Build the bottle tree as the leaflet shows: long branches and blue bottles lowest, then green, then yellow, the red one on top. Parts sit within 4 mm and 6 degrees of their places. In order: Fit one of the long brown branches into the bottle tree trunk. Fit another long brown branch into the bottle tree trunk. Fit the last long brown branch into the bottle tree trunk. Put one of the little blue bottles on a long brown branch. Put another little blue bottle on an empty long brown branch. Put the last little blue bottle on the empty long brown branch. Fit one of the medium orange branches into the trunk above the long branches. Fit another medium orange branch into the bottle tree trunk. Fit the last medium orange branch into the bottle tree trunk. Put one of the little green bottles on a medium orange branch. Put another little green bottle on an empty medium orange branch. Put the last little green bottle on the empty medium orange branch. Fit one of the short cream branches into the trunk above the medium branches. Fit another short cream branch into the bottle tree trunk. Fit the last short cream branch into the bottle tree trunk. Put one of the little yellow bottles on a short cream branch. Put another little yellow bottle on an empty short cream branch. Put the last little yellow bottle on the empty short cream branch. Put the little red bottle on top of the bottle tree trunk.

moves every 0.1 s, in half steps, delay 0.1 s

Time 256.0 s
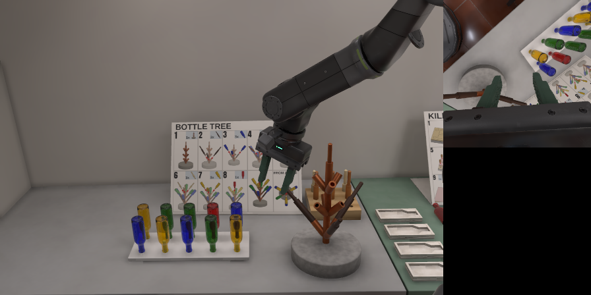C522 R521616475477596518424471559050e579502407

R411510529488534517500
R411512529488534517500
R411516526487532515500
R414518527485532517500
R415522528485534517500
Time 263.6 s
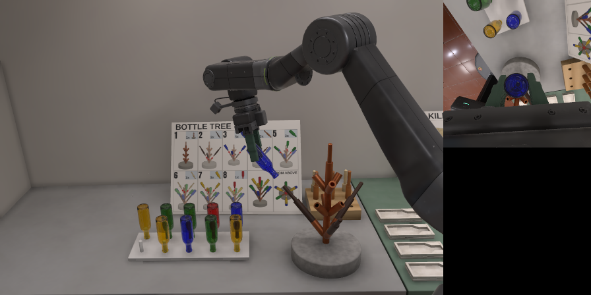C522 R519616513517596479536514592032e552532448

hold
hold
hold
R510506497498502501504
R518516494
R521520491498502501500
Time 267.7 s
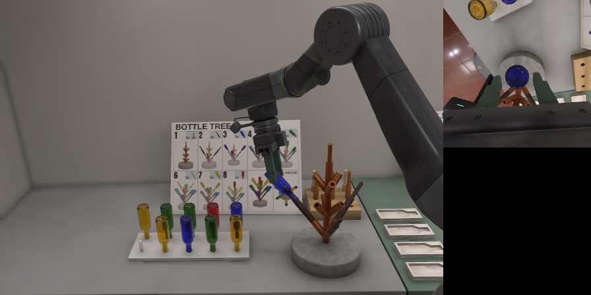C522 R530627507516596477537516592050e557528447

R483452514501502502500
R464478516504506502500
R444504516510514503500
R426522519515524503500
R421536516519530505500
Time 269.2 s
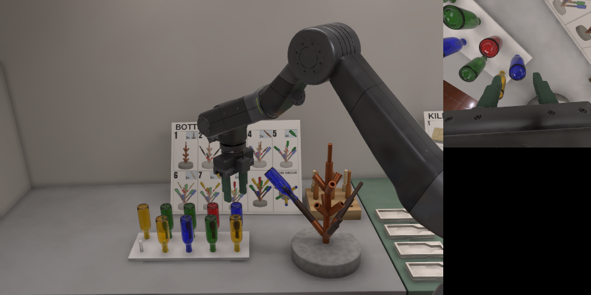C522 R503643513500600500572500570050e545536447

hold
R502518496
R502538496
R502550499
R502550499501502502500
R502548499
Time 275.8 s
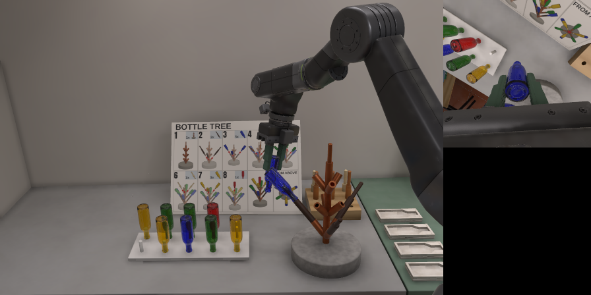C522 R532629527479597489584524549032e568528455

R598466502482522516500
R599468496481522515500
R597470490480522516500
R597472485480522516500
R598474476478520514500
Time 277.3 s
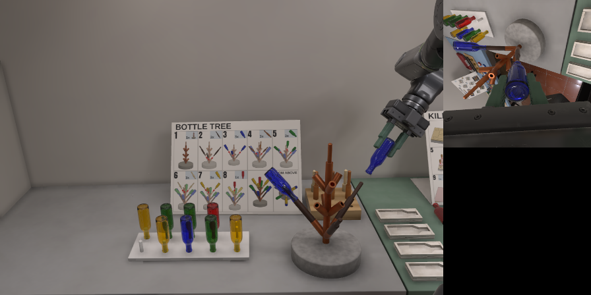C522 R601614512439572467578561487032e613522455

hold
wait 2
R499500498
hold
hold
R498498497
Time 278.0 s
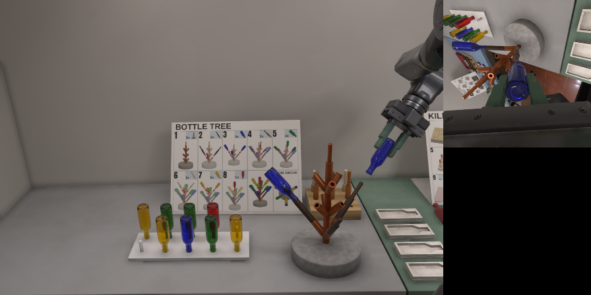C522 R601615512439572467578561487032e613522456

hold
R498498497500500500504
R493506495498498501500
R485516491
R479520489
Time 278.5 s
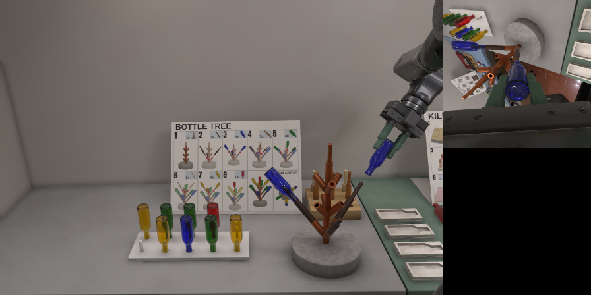C522 R600616511439571466578561487032e612522456

R480518488
R484514490
R488512491
R488514491
R486516488
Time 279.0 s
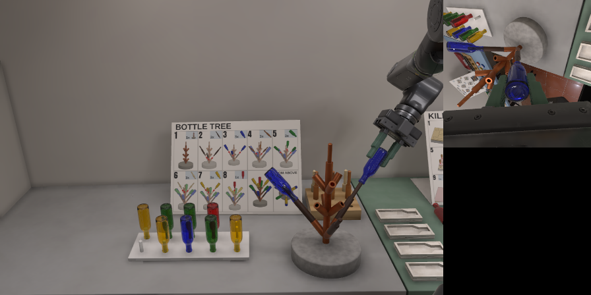C522 R596621509439571466578561487032e610523457

R482520486
R477524487
R476524486
R479522486
R486516488
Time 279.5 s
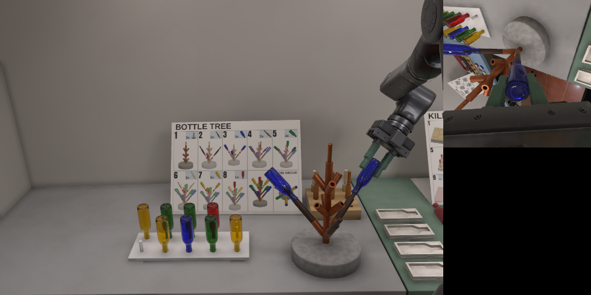C522 R590627506439571466578561487032e608523457

R488512491
hold
hold
R499498498
hold
hold
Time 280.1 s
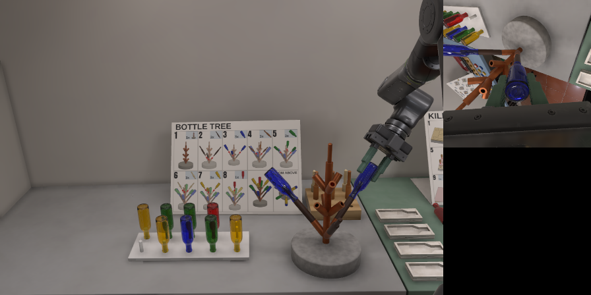C522 R589629506439571466578561487032e607524458

hold
R500500497500500500518
hold
hold
hold
hold
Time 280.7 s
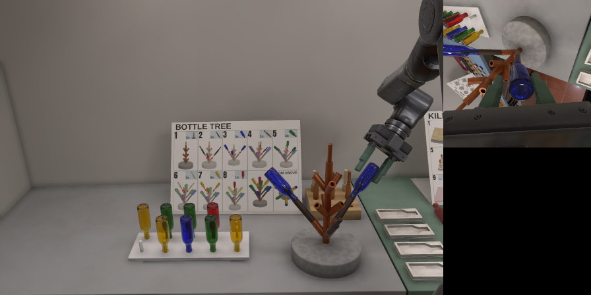C522 R589629506439571466578561487050e607524458

R511484504
R524468512501500502500
R533454520
R531450524
R503450530503496500500
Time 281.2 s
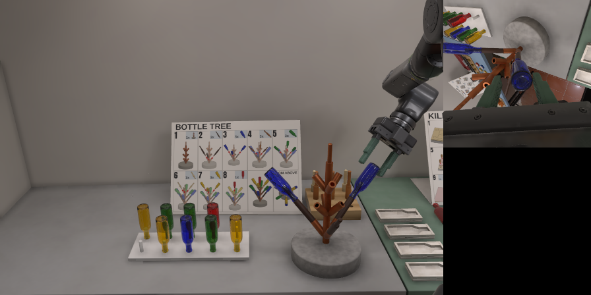C522 R593623508438571466578561488050e609523457

R466452537508494501500
R432456540517490505500
R414462539525484506500
R403470535529480505500
R398476529531478507500
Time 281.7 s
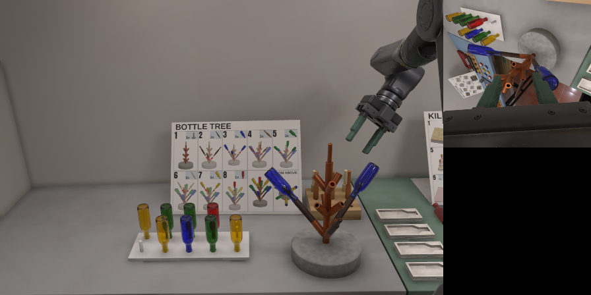C522 R583611518439573469577564501050e604522456

R398484519531478507500
R397490514532478505500
R397496507532478505500
R396502500531476504500
R397508494530476502500
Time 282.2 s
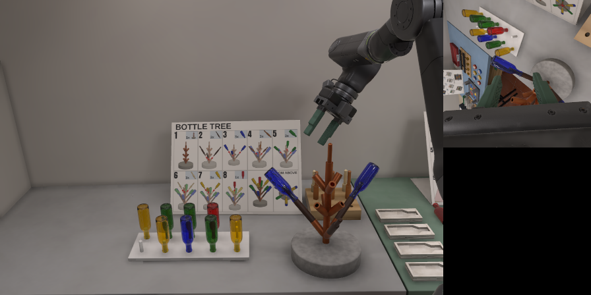C522 R555608524441578478570562535050e591520453

R396512490530476502500
R398518483531476501500
R400524479531476501500
R403528474531476501500
R407532471530476499500
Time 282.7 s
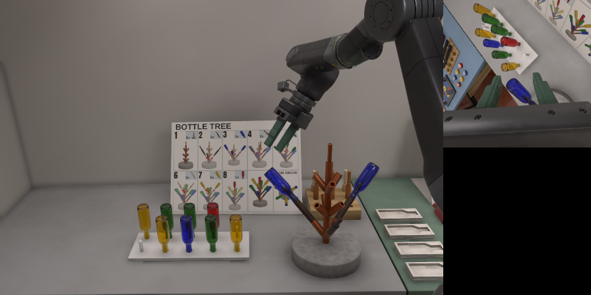C522 R527612522444582488557549566050e578520448

R409534467529476498500
R409538465529476498500
R414542461529476498500
R417544458529474498500
R420548456529474495500
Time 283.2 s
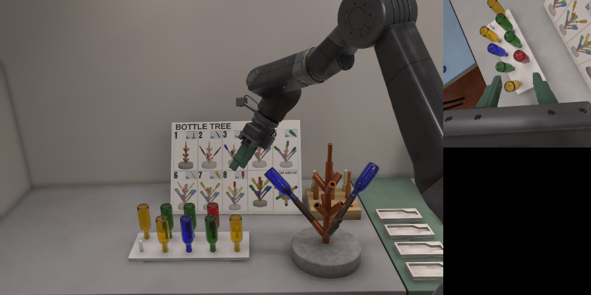C522 R502623513447585498540527587050e565521443

R421552455529474495500
R423556454525476496500
R426558454522480496500
R442554462515488496500
R458544472506494498500
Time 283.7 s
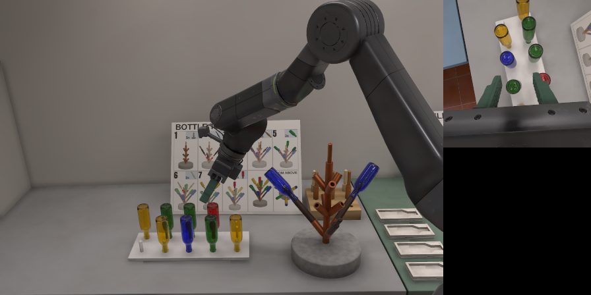C522 R483636503450587506521506598050e550526438

R477526487
R492508496501500502500
R502498499
hold
hold
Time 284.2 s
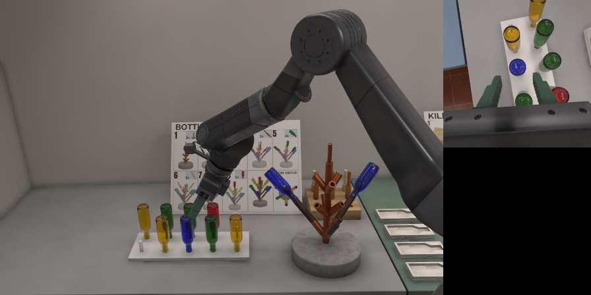C522 R475644498451587508517500599050e545529438

hold
R503498500
R504498502
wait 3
R493516501
R484534502
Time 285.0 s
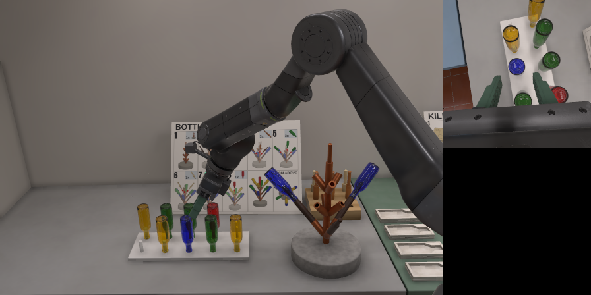C522 R475644498451587508517500599050e545529438

R477546503
R474548503
R476544501
R480536500
R488520501
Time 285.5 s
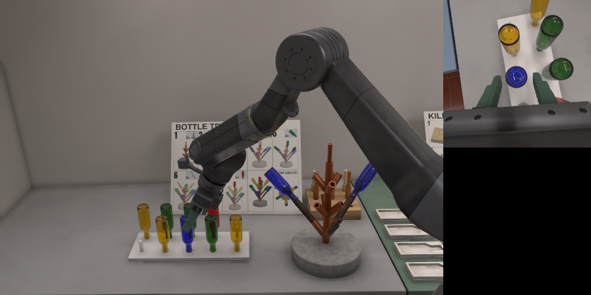C522 R469655499451587508517500599050e538538442

hold
hold
R502496499501500502460
R502498499501500502460
R502498499500500500460
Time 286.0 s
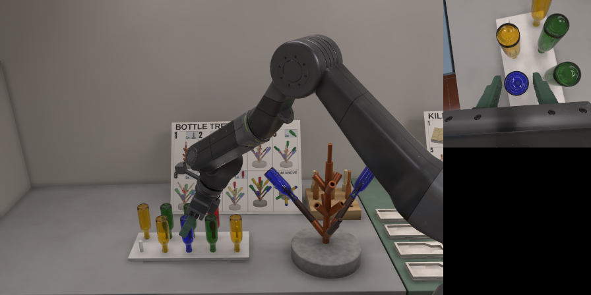C522 R468658499451587508517500599050e537540443

hold
R502498499500500500466
hold
R502494499
R500474500
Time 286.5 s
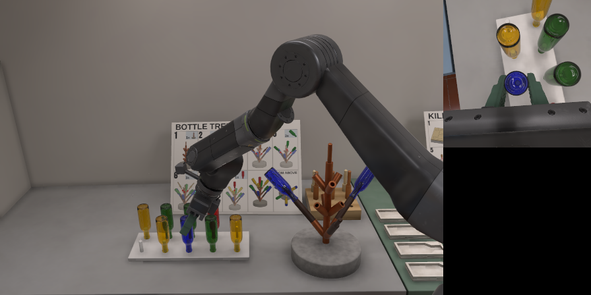C522 R468658499451587508517500599032e537540443

R500450500
R502438499
R503442498
R502464499
hold
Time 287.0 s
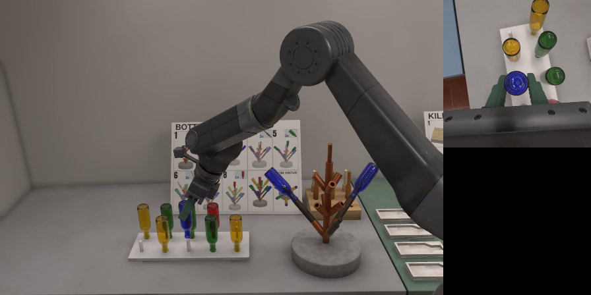C522 R468646499451587509517500599032e540534439

hold
hold
R504484479
R507470457503496498500
R516460436511486494500
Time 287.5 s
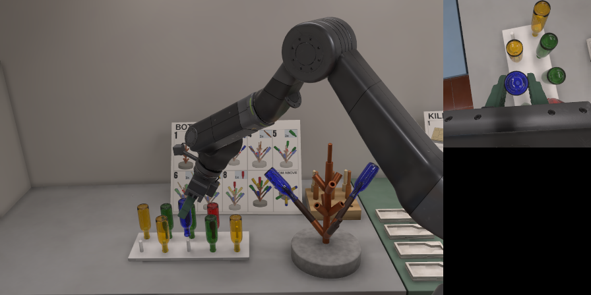C522 R468643497451587508517500599032e541532438

R528462425515476490500
R537464428519472488500
R542466434519472488500
R547470440517470486500
R551472442517470486500
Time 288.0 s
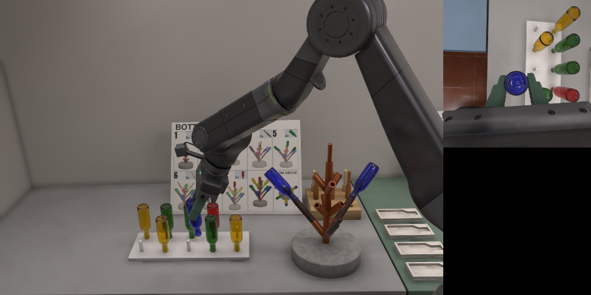C522 R476634479457589512494484599032e548520424

R557474446517470486500
R561474448517470486500
R563476451516470485500
R565476454516470485500
R568478457515468486500
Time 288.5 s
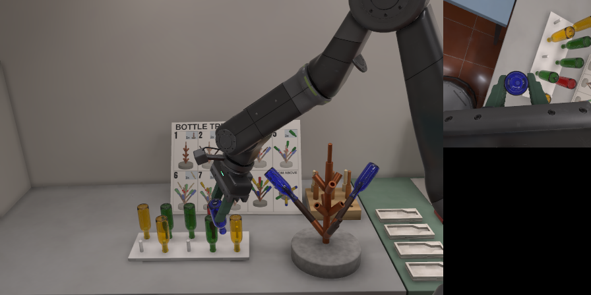C522 R490628466464592515467472590032e560509412

R570478460513468485500
R572480462513470485500
R574480462513470485500
R576482464513468485500
R577484468512468483500
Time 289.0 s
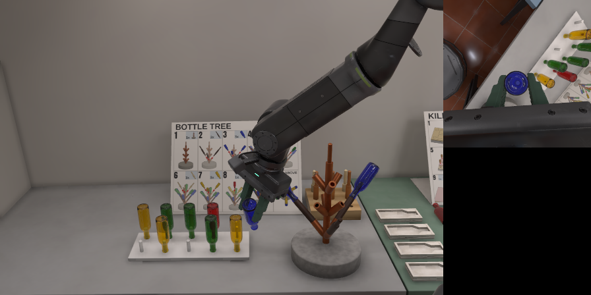C522 R511622455473594518436468570032e575502402

R576484471512468483500
R577484472510468484500
R579486474510470484500
R578486477509470483500
R580486478509468483500
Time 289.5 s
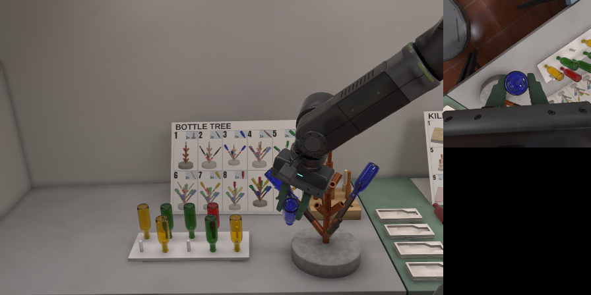C522 R532618447481596522415473544032e592498393

R581488480509468483500
R588490479506470482500
R590490483506472485500
R579492487504482489500
R559496492502492493500
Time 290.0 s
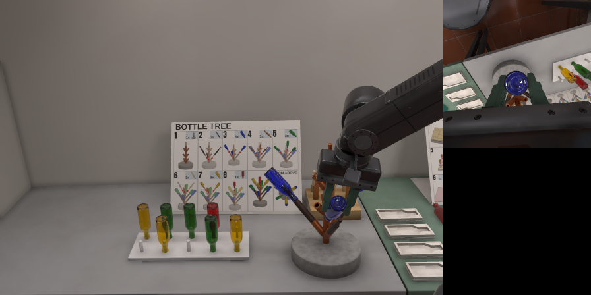C522 R552616442488596524403483519032e611498383

R532500498
hold
hold
hold
hold
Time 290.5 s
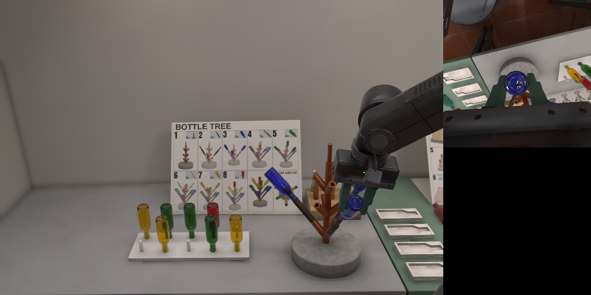C522 R560615442490596525402486515032e617499379

hold
hold
R498500501
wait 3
R498510507503500500504
R497520512
R499526518502500499500
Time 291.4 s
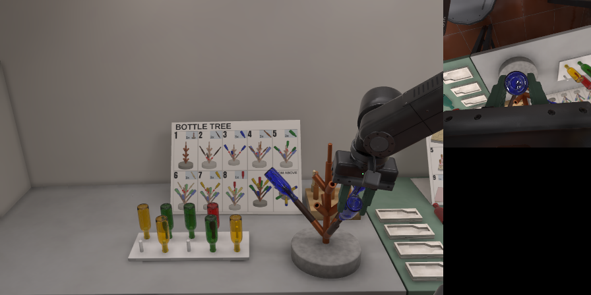C522 R560617443490596526402485515032e615498380

R499524521
R499518518
R498514514
R501514514
R501518517
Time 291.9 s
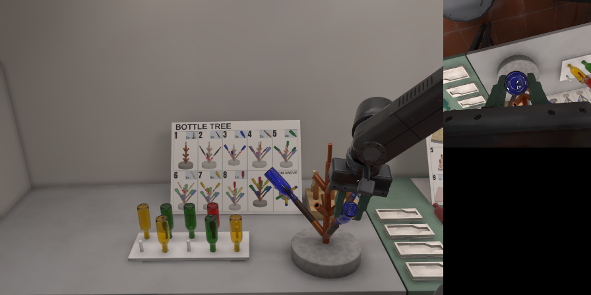C522 R560622447490596526402486515032e606498385

R499522521
R500524526
R500524526
R500524523
R501518517
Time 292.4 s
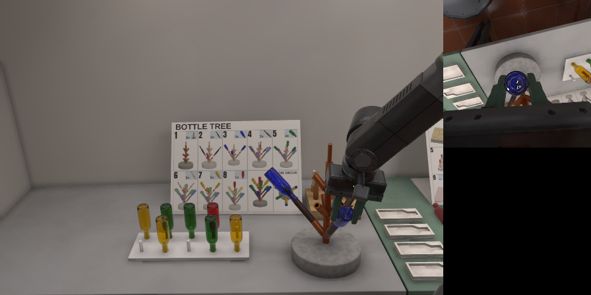C522 R560628453490596526402486515032e597498392

R501512512
R501506507
hold
hold
R500500503
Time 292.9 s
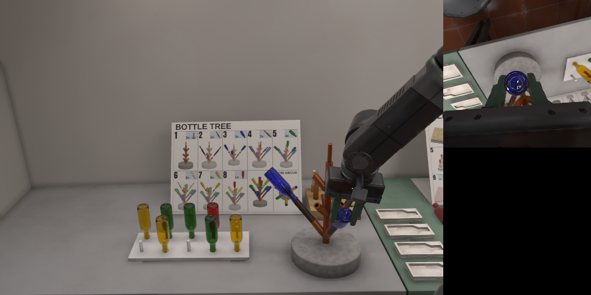C522 R560630455490596526402486515032e593498396

hold
hold
hold
R500500500500500500500
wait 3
R500500500500500500518
hold
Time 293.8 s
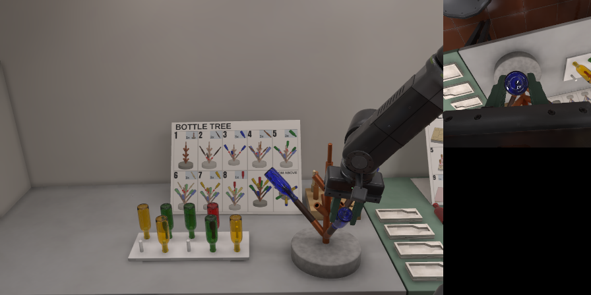C522 R560630455490596526402486515032e594498395

hold
hold
R502494499
R503476495
R506456488
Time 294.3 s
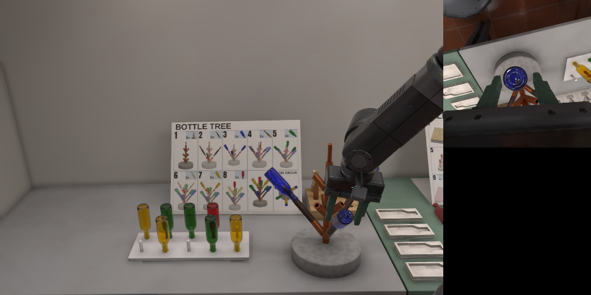C522 R560629455490596526402486515050e594498395

R509440483
R511436489
R520444512500502500500
R530454542498506501500
R541458569496512501500
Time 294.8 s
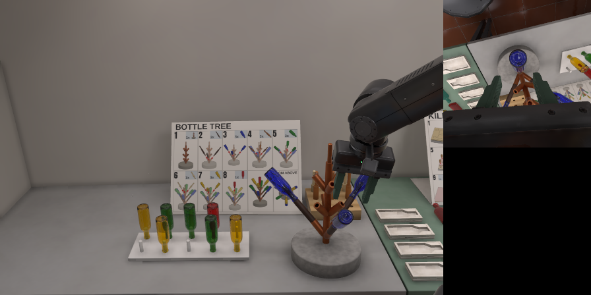C522 R563615454490596526402485515050e608498382

R548462584493518501500
R547470593491524502500
R544478598490526503477
R540486603490526500500
R536494604490524500500
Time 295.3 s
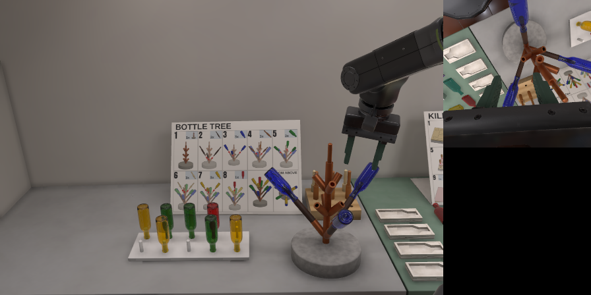C522 R574606475491597521407485533050e602498390

R531504605490524500500
R529512605493526501500
R522522602493526501500
R518528600492526499500
R512536600492526499500
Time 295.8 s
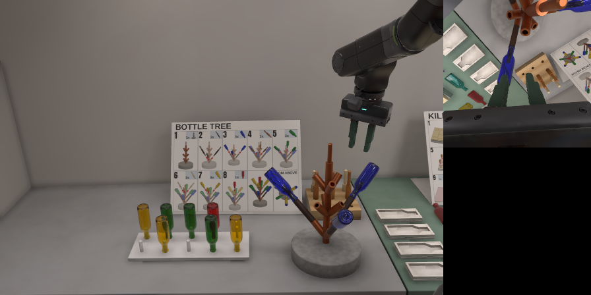C522 R583608506495599512419489557027e594502417

R508542598492526499500
R503548594493524498500
R500554591493524498500
R495558585493526498500
R490564581493526498500
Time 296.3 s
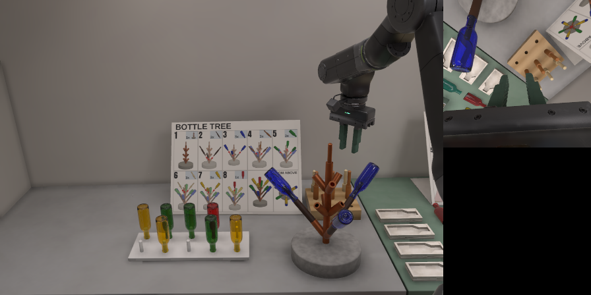C522 R584621533498600504434496575027e588516446

R488568578494522499500
R486568570496518498500
R488558553499512498500
R489542534
R494520515
